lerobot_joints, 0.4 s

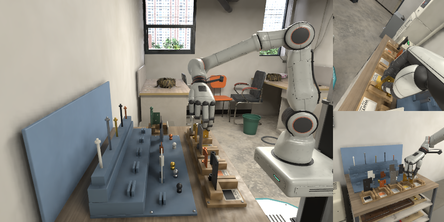R joints 21 4 110 8 101 -151, 473 -9 44, 1 8 -100, 4 100 8, 0, tips 21 57 176, 33 75 178, 10 76 178, -14 61 79, -31 59 72. Torso joints 350. Base. Camera 675 801 359, -3 -96 -29, -100 4 0
{"j1.pos": 21.1, "j2.pos": 4.2, "j3.pos": 109.5, "j4.pos": 8.5, "j5.pos": 100.9, "j6.pos": -150.8, "grip.pos": 0, "thumb_x.pos": 21.4, "thumb_y.pos": 56.7, "thumb_z.pos": 176.5, "index_x.pos": 32.9, "index_y.pos": 74.8, "index_z.pos": 178.0, "middle_x.pos": 9.6, "middle_y.pos": 75.7, "middle_z.pos": 177.6, "ring_x.pos": -14.1, "ring_y.pos": 60.9, "ring_z.pos": 79.5, "little_x.pos": -31.0, "little_y.pos": 59.3, "little_z.pos": 72.4, "t1.pos": 349.8, "forward.pos": 0.0, "left.pos": 0.0, "turn_left.pos": 0.0}

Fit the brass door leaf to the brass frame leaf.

{"j1.pos": 21.1, "j2.pos": 4.8, "j3.pos": 110.4, "j4.pos": 9.3, "j5.pos": 99.4, "j6.pos": -151.1, "grip.pos": 0, "thumb_x.pos": 25.5, "thumb_y.pos": 79.5, "thumb_z.pos": 168.2, "index_x.pos": 30.2, "index_y.pos": 62.5, "index_z.pos": 173.0, "middle_x.pos": 8.4, "middle_y.pos": 66.1, "middle_z.pos": 172.5, "ring_x.pos": -14.3, "ring_y.pos": 60.9, "ring_z.pos": 79.3, "little_x.pos": -30.2, "little_y.pos": 59.0, "little_z.pos": 73.3, "t1.pos": 349.9, "forward.pos": 0.0, "left.pos": 0.0, "turn_left.pos": 0.0}
